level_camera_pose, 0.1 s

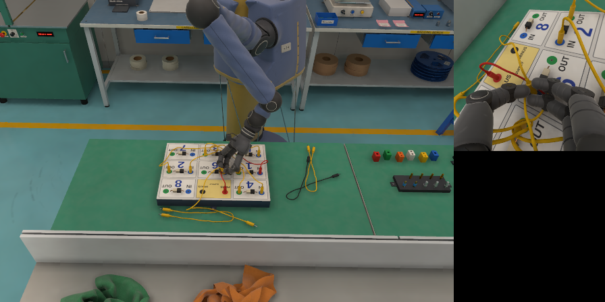R 7 1124 1074, -50 75 -42, -38 25 89, 0, tips 0 -10 161, 15 13 163, -15 7 157. Base. Camera 1194, 1 68 73, 100 -2 0
R502781518450575458462525589000t500500500i500500500m500500500 B500500500

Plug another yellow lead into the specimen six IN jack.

R502781519450575458463525589000t500511492i500486494m500501500
